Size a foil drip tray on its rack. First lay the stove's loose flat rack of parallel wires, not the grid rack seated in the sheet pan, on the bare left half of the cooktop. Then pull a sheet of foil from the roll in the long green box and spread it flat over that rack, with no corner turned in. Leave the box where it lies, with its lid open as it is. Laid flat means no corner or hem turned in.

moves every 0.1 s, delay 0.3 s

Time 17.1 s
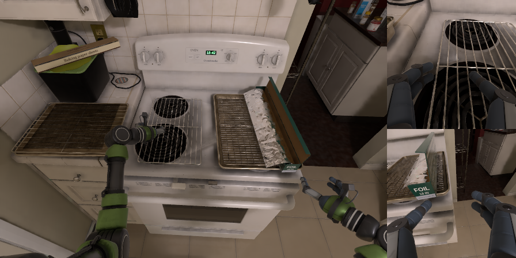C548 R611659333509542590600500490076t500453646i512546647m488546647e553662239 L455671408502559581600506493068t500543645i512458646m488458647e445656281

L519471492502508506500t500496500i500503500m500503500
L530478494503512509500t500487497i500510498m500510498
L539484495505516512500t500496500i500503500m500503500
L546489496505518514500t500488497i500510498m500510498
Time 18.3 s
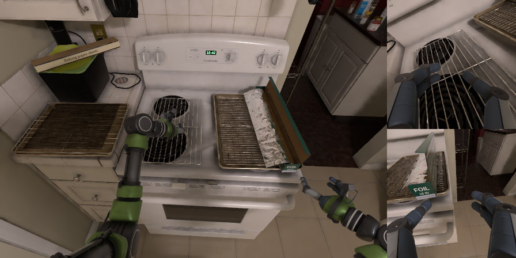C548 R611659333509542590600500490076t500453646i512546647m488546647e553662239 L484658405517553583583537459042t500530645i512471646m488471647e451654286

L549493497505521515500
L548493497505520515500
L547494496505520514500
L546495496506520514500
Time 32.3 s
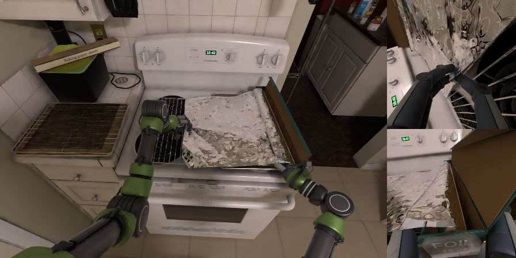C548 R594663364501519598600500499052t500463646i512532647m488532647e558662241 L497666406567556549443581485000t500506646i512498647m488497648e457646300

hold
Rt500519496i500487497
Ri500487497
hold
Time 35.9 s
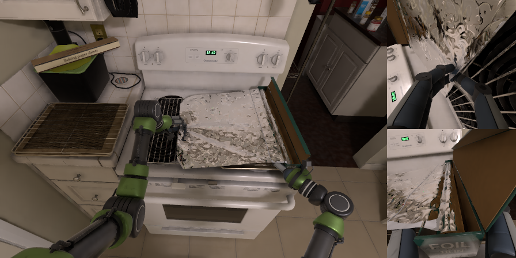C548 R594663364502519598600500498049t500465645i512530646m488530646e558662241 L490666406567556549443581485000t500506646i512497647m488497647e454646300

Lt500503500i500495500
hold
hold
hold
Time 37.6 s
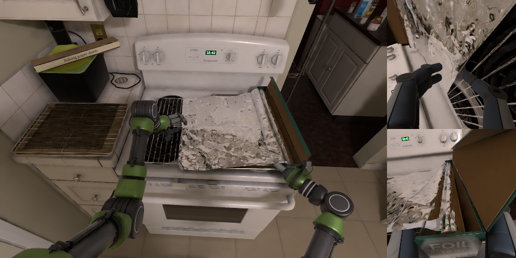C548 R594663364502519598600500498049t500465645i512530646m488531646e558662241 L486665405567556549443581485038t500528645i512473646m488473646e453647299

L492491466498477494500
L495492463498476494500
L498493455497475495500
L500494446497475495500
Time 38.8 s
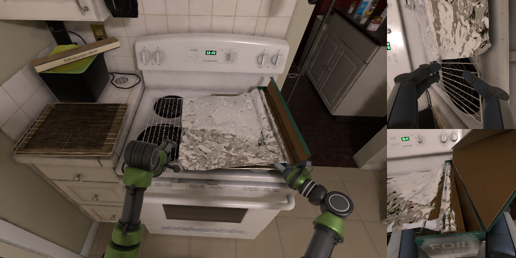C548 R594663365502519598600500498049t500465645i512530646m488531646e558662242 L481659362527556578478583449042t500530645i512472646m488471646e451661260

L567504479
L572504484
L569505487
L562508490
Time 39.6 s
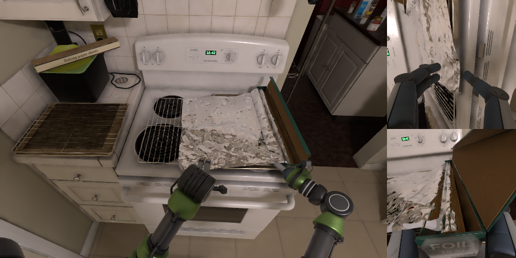C548 R594663365502519598600500498049t500465645i512530646m488531646e558662242 L515663345517557580487582445042t500530645i512472646m488471646e456661256

hold
hold
hold
L499503506
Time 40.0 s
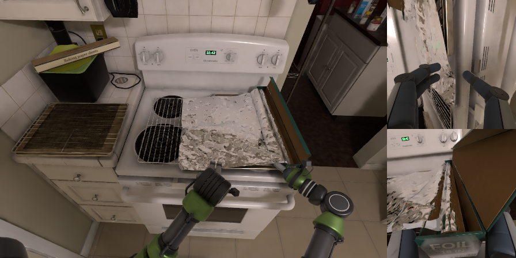C548 R594663365502519598600500498049t500465645i512530646m488531646e558662242 L523666345518557580487582444042t500530645i512472646m488471646e459661258

L499507514499501499500
L499508522
L499506527
L500503527
L500501524
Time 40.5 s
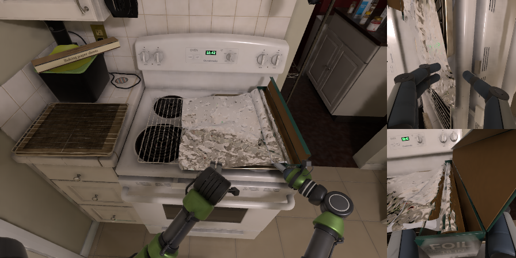C548 R594663365502519598600500498049t500465645i512530646m488531646e558662242 L523667347518557580487582444042t500530645i512472646m488471646e460661259

L500500516
hold
L499500503
Lt500501501
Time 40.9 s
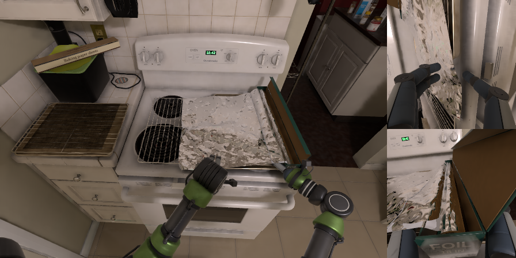C548 R594663365502519598600500498049t500465645i512530646m488531646e558662242 L523669355519558579487582444041t500529645i512472646m488471646e462660263

hold
hold
Lt500496500i500503500m500504500
Lt500495500i500504500
Lt500495500m500504501
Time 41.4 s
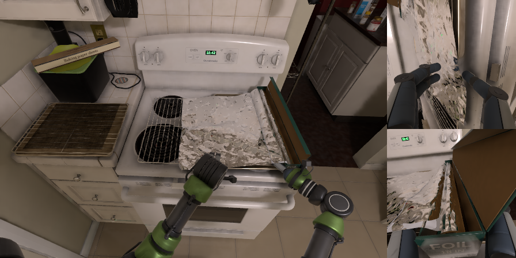C548 R594663365502519598600500498049t500465645i512530646m488531646e558662242 L523669357519558579487582444041t500529646i512472646m488471646e463659265

Lt500495500i500504501m500504501
Lt500495500i500504501m500505500
Lt500495500i500504501m500506500
Lt500495500i500506500m500506500
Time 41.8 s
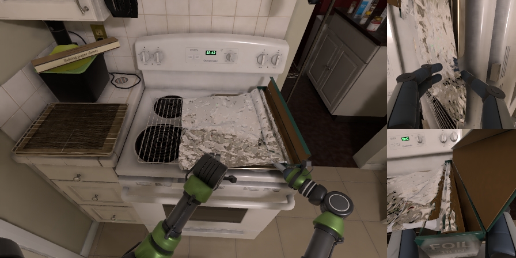C548 R594663365502519598600500498049t500465645i512530646m488531646e558662242 L523669357519558579487582444033t500525646i512475646m488474647e463659264

Lt500495500i500506500m500506500
Lt500495500i500506500m500506500
Lt500495500i500506500m500506500
Lt500495500i500506500m500506500
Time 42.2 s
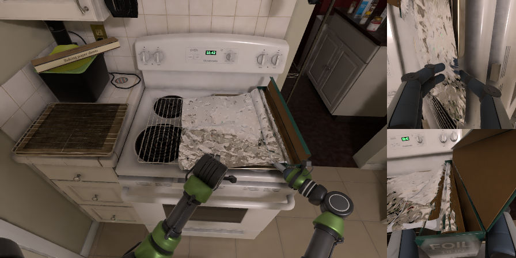C548 R594663365502519598600500498049t500465645i512530646m488531646e558662242 L523669357519558579487582444020t500518646i512481647m488481647e463659264

Lt500495500i500506500m500506500
Lt500495500i500506500m500506500
Lt500495500i500506500m500506500
Lt500495500i500507499m500506499
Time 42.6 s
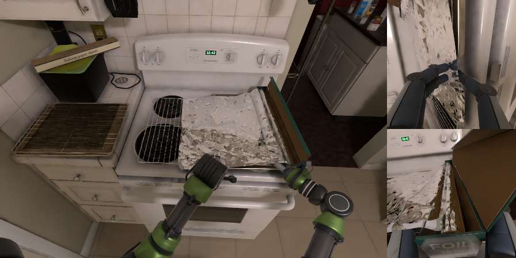C548 R594663365502519598600500498049t500465645i512530646m488531646e558662242 L523669357519558579487582444007t500512646i512488647m488488647e463659264

Lt500494500i500508499m500507499
Lt500494500i500506499
Lt500494497i500508497m500505498
Lt500489494i500513495m500511495
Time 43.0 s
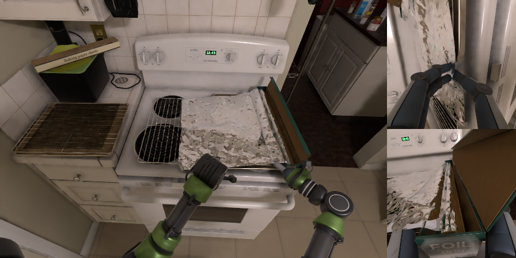C548 R594663365502519598600500498049t500465645i512530646m488531646e558662242 L523669357519557580487582444000t500507646i512491648m488494647e463659265

Lt500485492i500516493m500514494
hold
hold
Lt500488494i500513495m500512495
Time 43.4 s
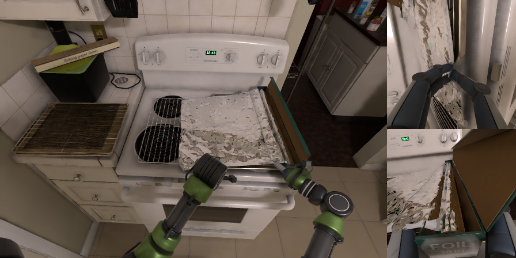C548 R594663365502519598600500498049t500465645i512530646m488531646e558662242 L523668357519557580488582444000t500504646i512493648m488495647e463659265

Lt500493497i500509497m500508497
Lt500494497
hold
hold
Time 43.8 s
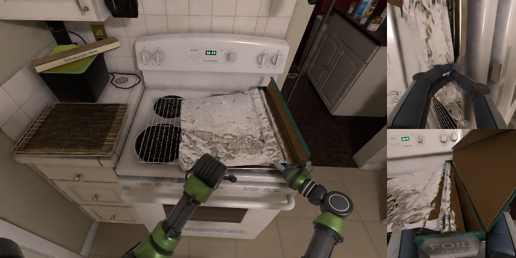C548 R594663365502519598600500498049t500465645i512530646m488531646e558662242 L523668357519557580488582444000t500504646i512493648m488495648e463659265

L497501499
L495501499
L492500499
L489499499
L487498500t500492497
L485497500t500492496i500509496
L483498500t500491496i500510496m500509496
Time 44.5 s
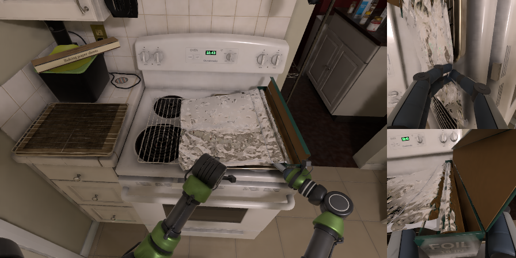C548 R594663365502519598600500498049t500465645i512530646m488530646e558662242 L522668357519557580487582444000t500504646i512494648m488496648e463659264

L482499499t500490495i500511495m500510496
L483499499t500489495i500511495m500510495
L484499499t500488494i500512494m500511495
L484499499m500512495
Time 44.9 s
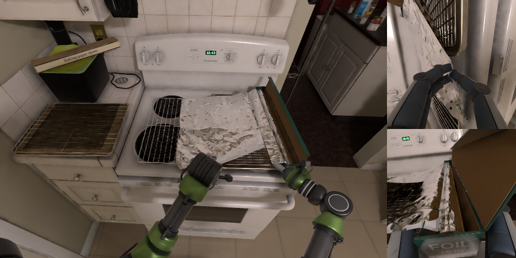C548 R594663365501519598600500499049t500464645i512530646m488530646e558662242 L519668358519558579487582444000t500504646i512494648m488495648e461660264

L484500499t500487493i500513494m500512494
L483500499t500486493i500513494m500513494
R500499500500502500500 L483500499
R500499500500503500500 L482499499
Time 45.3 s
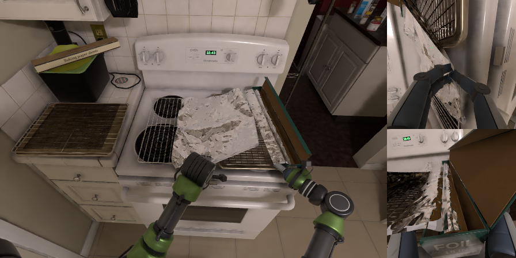C548 R594663365500519598600500500049t500465645i512531647m488531647e558662242 L514667358519558579487582444000t500504646i512495648m488496648e459660262

R500499500500504500500 L481499499
L480500499
R500499500500504500500 L480500499
R500499500500505500500 L480499500
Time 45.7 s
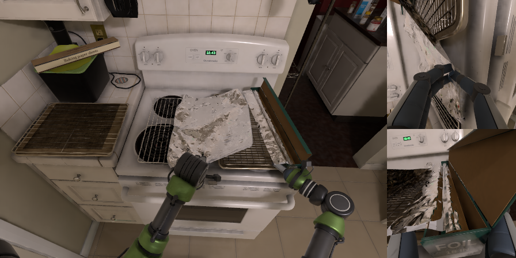C548 R594663364500519598600500500048t500466645i512531647m488531647e558662242 L510667358519558580487582444000t500504646i512495648m488496648e457661261

L480499500
R500499500500505500500 L479499500
L480499500
R499499500500504500500 L484499500
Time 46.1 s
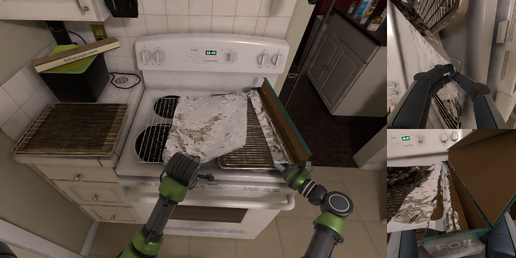C548 R594663364502520598600500498048t500466645i512531647m488531647e558662242 L504668358519558579487582444000t500504646i512495648m488496648e455661259

L490500499
L495500499
R500499499
hold
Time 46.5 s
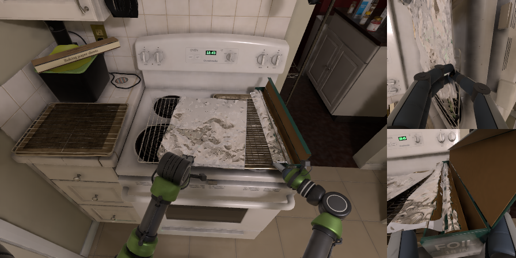C548 R594663365505520598600500495048t500466645i512531647m488531647e557662241 L498667358519558579487582444000t500504646i512495648m488496648e453661257

hold
hold
L499499499
hold
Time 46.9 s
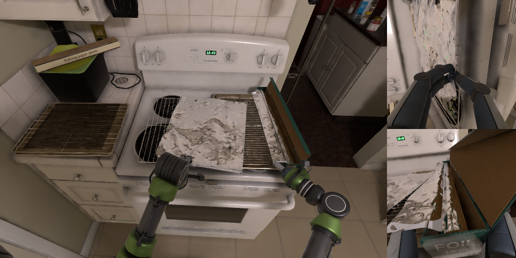C548 R594663365506520598600500494048t500466645i512531647m488531647e557662240 L497668358519558579487582444000t500504646i512495648m488496648e453661256

hold
L491499500501497500500
L483500501503495500500
L475500501504492500500
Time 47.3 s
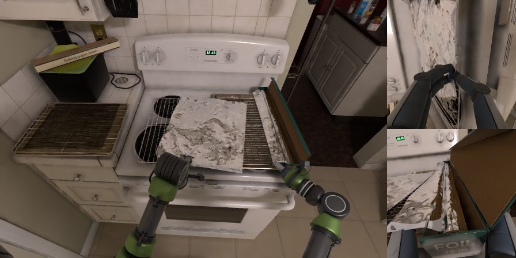C548 R594663365507520598600500493048t500466645i512531647m488531647e557662240 L497668358519558579487582444000t500504646i512495648m488496648e453661256

L471500501504491500500
L469500502504490500500
L469500502504490500500
L469500502504490500500
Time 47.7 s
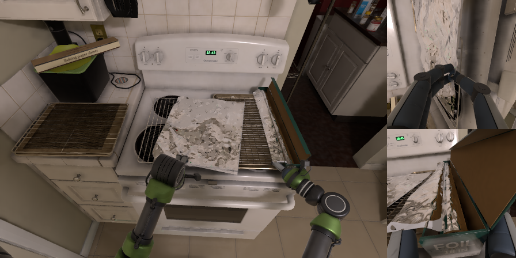C548 R594663365507520598600500493048t500466645i512531647m488531647e557662240 L492668359515556582490583445000t500504646i512495648m488496648e452662255

L470500502504491500500
L469501502503493500500
L469501502503495500500
L469502502
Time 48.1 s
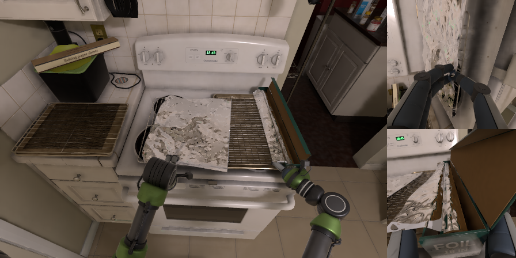C548 R594663365507520598600500493048t500466645i512531647m488532647e557662240 L482668360506552585496585448000t500504646i512495648m488496647e450662251

L469503502
L471503502
L474503502
L482502500
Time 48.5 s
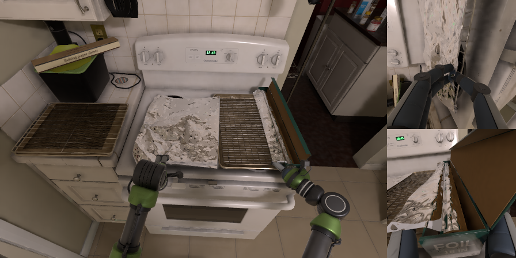C548 R594663365507520598600500493048t500466645i512531647m488532647e557662240 L473668361502550587499587450000t500504646i512495648m488496647e448662247

hold
hold
hold
hold
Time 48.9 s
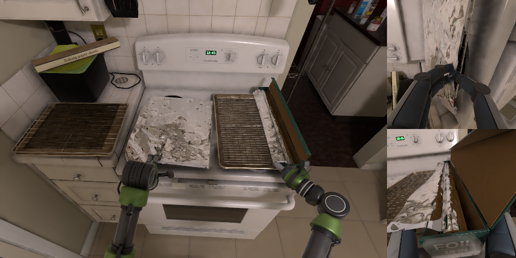C548 R594663365507520598600500493048t500466645i512531647m488532647e557662240 L465669362502550587499587450000t500504646i512495648m488496647e448662245

hold
hold
Rt500513498i500489498m500489498
Rt500504499i500496499m500496499
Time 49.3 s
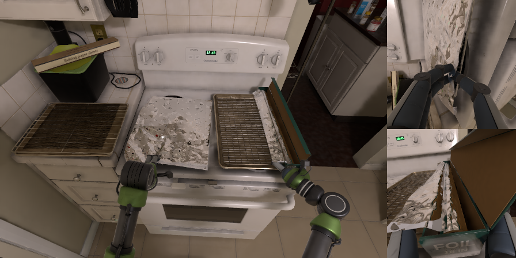C548 R594663365507520598600500493048t500466645i512531647m488532647e557662240 L465669362501550587499587450000t500504646i512495648m488496647e448662245

Rt500499500i500501500m500501500
Rt500498500i500502500m500502500
Rt500498500i500503500m500503500
Rt500497500i500504500m500504500
Rt500489500i500512500m500511500
Rt500491501i500510500
hold
Rt500499500
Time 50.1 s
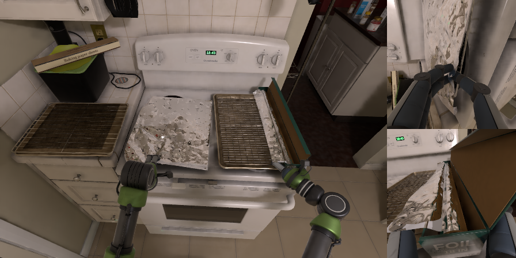C548 R594663365507520598600500493058t500461645i512536647m488536647e557662240 L465669362501550587499587450000t500504646i512495648m488496647e448662245

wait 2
R500499487498498500500
R500499474496497500500
R501498458493496500500
R500496447492496500500
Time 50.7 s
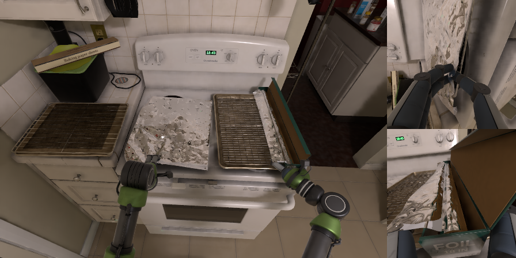C548 R594663365507520598600500493074t500454645i512544647m488545647e557662240 L465669362501550587499587450000t500504646i512495648m488496647e448662245

R497495441490497500500
R493493440489497498500
R484489448489495494500
R474486459489491489500
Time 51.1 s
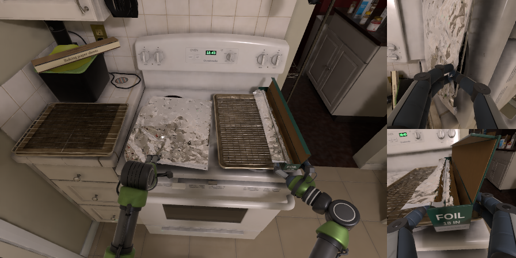C548 R595663355503525597600500496074t500454645i512544647m488545647e553662236 L465669362501550587499587450000t500504646i512495648m488496647e448662245

R464485471490487486500
R456486482490485484500
R449490495492485483500
R442494506493485483500
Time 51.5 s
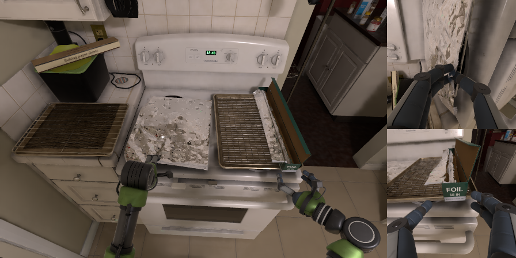C548 R591661338500536593600495502074t500454645i512544647m488545647e546660231 L465669362501550587499587450000t500504646i512495648m488496647e448662245

R438497514495485483500
R436499518496485483500
R435499520496485483500
R435500520496485483500
